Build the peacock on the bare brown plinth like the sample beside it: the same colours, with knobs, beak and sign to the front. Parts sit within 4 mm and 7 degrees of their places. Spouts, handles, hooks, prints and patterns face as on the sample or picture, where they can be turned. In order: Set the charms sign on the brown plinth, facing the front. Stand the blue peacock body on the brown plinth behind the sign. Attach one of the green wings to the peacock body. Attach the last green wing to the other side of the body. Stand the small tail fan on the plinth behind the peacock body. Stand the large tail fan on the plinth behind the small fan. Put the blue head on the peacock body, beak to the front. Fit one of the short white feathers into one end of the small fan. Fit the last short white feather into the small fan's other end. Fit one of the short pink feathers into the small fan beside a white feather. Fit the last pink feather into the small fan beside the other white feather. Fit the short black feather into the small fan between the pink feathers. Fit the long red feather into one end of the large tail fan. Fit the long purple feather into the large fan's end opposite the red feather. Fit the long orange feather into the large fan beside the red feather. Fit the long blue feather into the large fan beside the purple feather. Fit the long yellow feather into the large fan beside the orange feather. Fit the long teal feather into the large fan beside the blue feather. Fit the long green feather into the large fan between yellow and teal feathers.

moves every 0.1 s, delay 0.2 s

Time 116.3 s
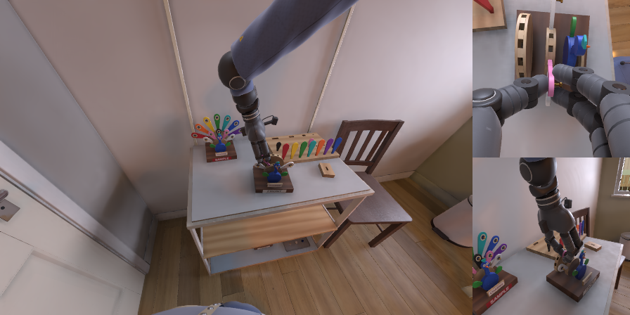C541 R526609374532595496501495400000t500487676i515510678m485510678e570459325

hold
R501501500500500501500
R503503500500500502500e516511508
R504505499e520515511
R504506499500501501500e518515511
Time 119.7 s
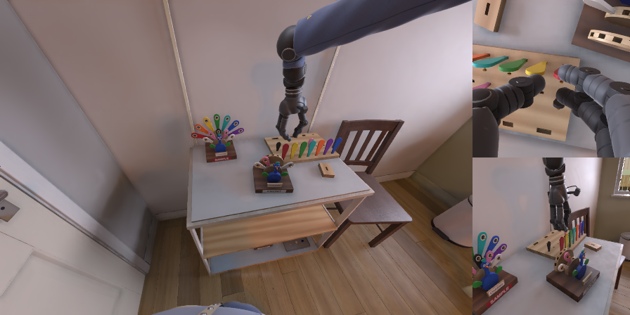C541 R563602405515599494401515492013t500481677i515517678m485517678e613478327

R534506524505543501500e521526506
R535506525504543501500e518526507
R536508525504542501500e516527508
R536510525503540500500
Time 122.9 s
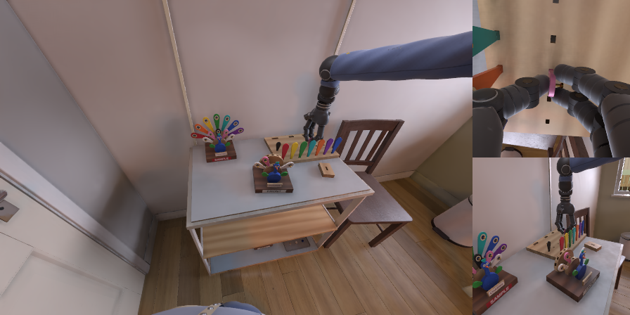C541 R600627430500600498481502598000t500488676i515512678m485511678e635510332

R499472498500494501500e497486495
R496464495500484503500e499482491
R493459490501475505500e502478487
R488458484502466506500e505476483
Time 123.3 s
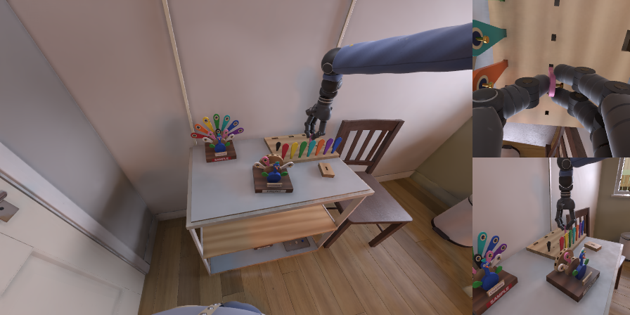C541 R599620430500600498477502597000t500488676i515512678m485511678e634506330

R484461478502461507500e508477480
R480468474503458508500e511481479
R478475472504458508500e513485477
R478483471505459508500e516490477
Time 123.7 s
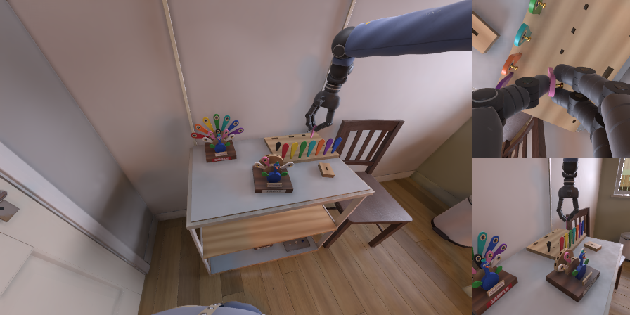C541 R594602423491600499431494573000t500488676i515512678m485511678e639493319

R478488470506459508500e518496479
R477492470508458508500e525509481
R477495471509459508500
R478498471510459509500
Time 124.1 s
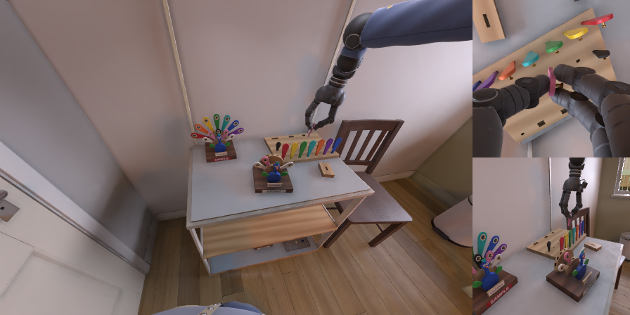C541 R587596413481598499406483528000t500488676i515512678m485511678e644489312

R477499471511459509500
R476501470512460508500e518505482
R476503469513460508500e517504482
R475504469514460508500e517506482
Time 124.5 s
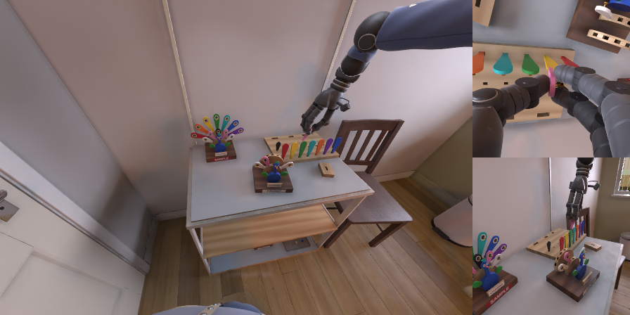C541 R576595399469595499413471460000t500488676i515512678m485511678e655492301

R475506469515461509500e518511483
R474508469515463509500e517512485
R474510470515466508500e517515488
R474512473514471507500e518524493
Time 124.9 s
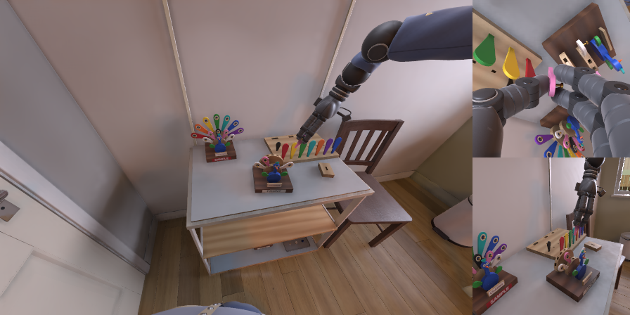C541 R566597387459591498452477415000t500488676i515512678m485511678e661494294

R476513477512476506500e516528497
R480513483509482504500
R484513489507487503500
R488510494505492502500
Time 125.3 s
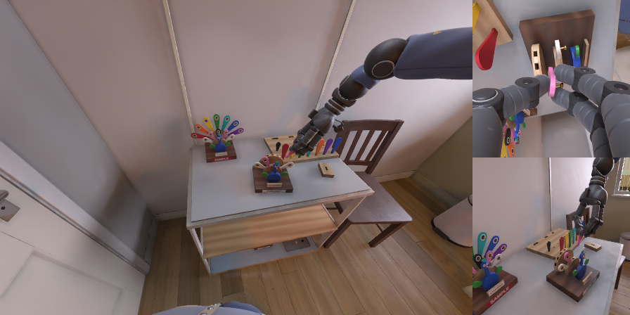C541 R557601377453588498488491401000t500488676i515512678m485511678e666501293

R493508497503495502500
R496503499
hold
R499499499500500500500
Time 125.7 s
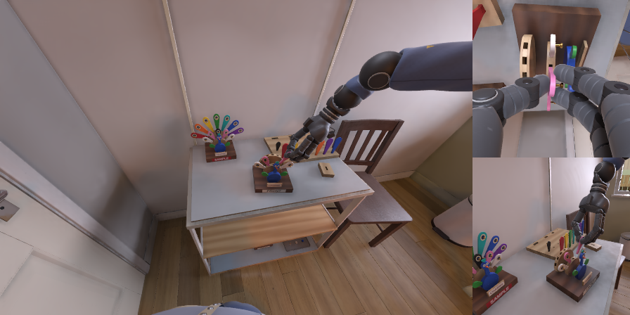C541 R552606374450587498502498400000t500488676i515512678m485511678e667504294

hold
hold
R498500500500498499500i500488495
R496502501500496499500
R496503500500496499500
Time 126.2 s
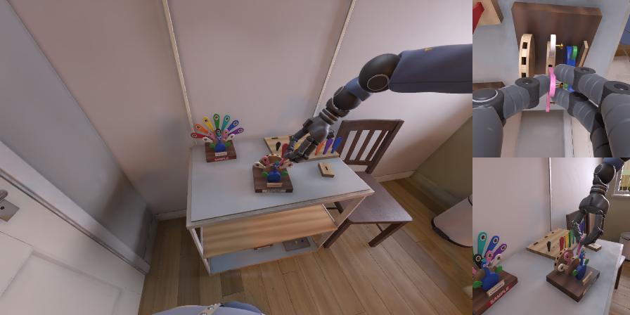C541 R552607374449586497503498400000t500488676i515512678m485511678e667504294

R497503499
R498502499
R497502499
R497502499
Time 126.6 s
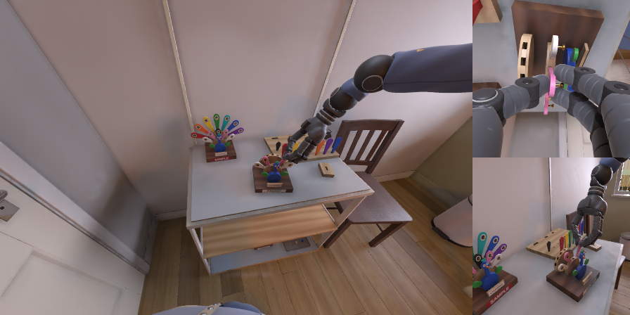C541 R551608374450587495507498400000t500488676i515512678m485511678e665504296

R497502499
hold
hold
hold
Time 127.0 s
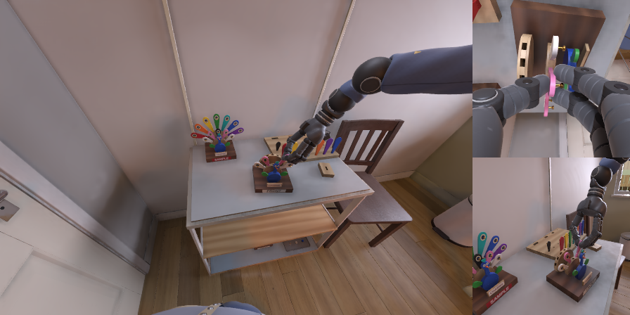C541 R550609374450587495507498400000t500488676i515512678m485510678e665504297

R497502499
R495504499
R495505499
R495505500
R495505500
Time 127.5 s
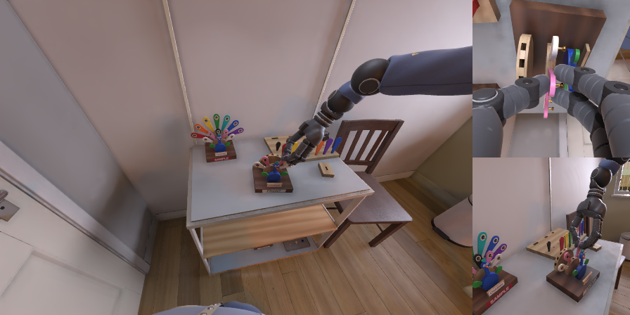C541 R549611374450587495507498400000t500488676i515512678m485510678e665505298

R495505499
hold
hold
hold
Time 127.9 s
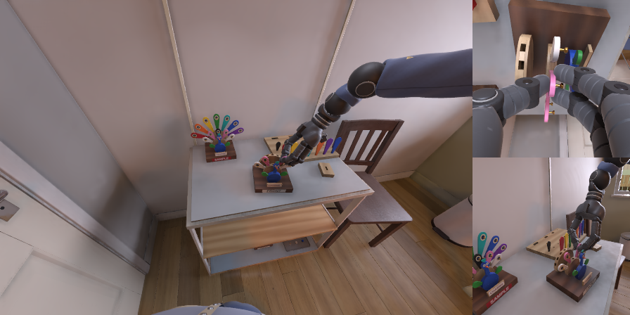C541 R548612374450587495507498400000t500489676i515512677m485511677e664506299

R498501499500500499500t500507497i500494497m500494498
R499500499t500499500i500499500m500499500
R499499499t500498500i500501500m500501500
Rt500498500i500503500m500503500
R499498499t500497500i500504500m500504500
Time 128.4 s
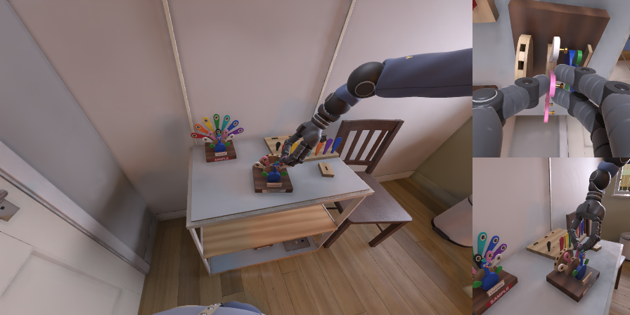C541 R548612374451587495507498400001t500488676i515512678m485511678e664505300

R500497499i500504500m500504500
R502492499t500497500i500502500
R504485500500501500500t500498500i500501500m500502500e502494493
R507476501497505499500t500498500m500502500e501489491
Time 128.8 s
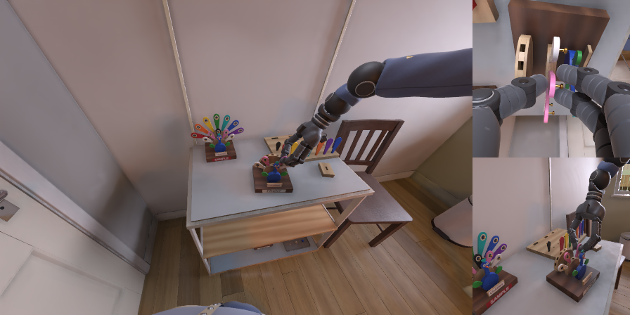C541 R549612374451587495507498400009t500484676i515516678m485515678e664505299

R509471504494511497500e499488493
R508475512489521495500i500501500e494489501
R506481521485530494500e488490511
R503490527483536493500e482493520
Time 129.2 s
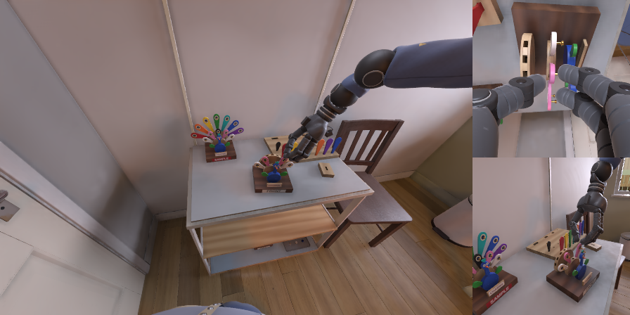C541 R552604375452588495499494400013t500482676i515517678m485517678e664502296

R502496528482539492500e480496524
R500501527482540491500e479499527
R499501526483541491500e480500526
R499502524485542491500e479500525
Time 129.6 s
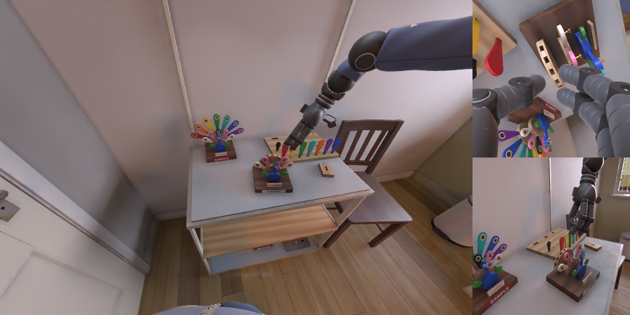C541 R554600386459591496452474416013t500481676i515518678m485517678e658498303

R499504523486542491500e480502524
R498504523487542491500e479503525
R498504523488542492500e478505525
R499505523489543492500e478506524
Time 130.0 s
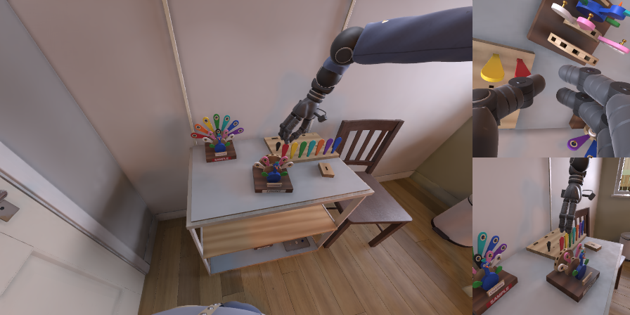C541 R555602397470595496409470473014t500481676i515518678m485517678e647498315

R499506523490544491500e477507525
R498507523491543491500e476508526
R498508523492543491500e476509525
R498510523493542492500e474505523
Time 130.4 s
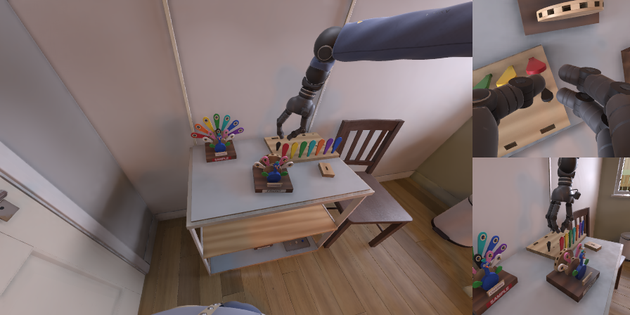C541 R555604407479598496409482536014t500481676i515518678m485517678e637500325

R498511522494540492500e471498520
R498512519496536493500e474502519
R497514516497532494500e480510518
R498516511498526495500
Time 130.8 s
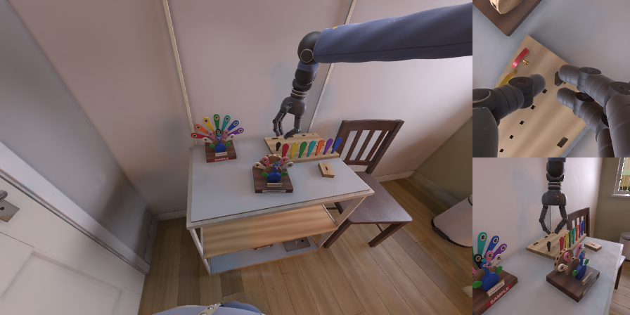C541 R555609416487599495438496578014t500481676i515518678m485517678e629501332

R498516507499520496500
R499512503500514497500
R499509500500509498500
R498504499
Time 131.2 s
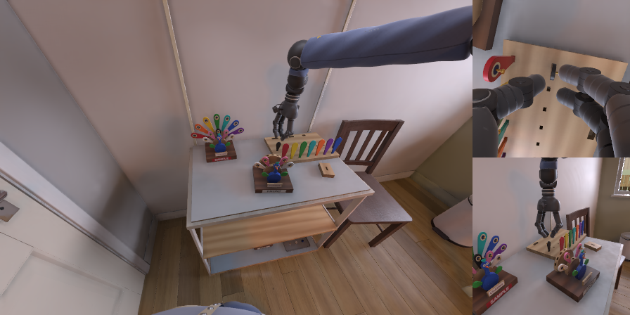C541 R554616421492600495472503596014t500481676i515518678m485517678e623505337

R498500499500501499500
hold
hold
R498504500500500501500
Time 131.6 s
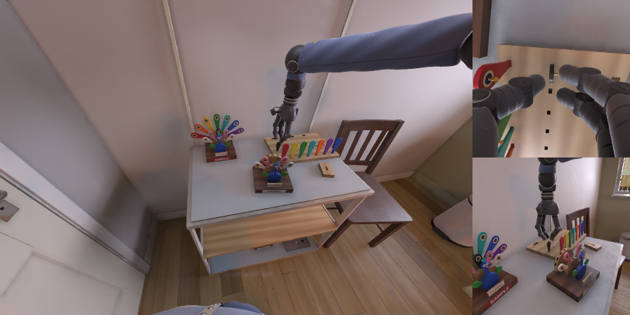C541 R554618421494600495481504598014t500481676i515518678m485517678e622507339

R498510500
R498514499
R498514498
R498510498
